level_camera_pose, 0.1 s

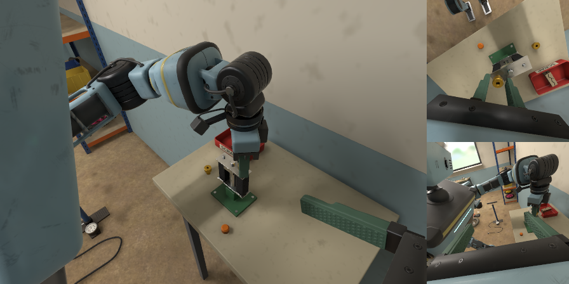R 45 216 90, -68 29 68, 71 0 71, 110. L 39 389 352, 0 100 0, 0 0 100, 33. Base. Camera 541, -5 67 74, 100 7 0
R511554272432529568571500571110 L510597338500600500500500600033 B500500500

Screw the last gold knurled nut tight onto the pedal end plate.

L510596338500600500500500600034
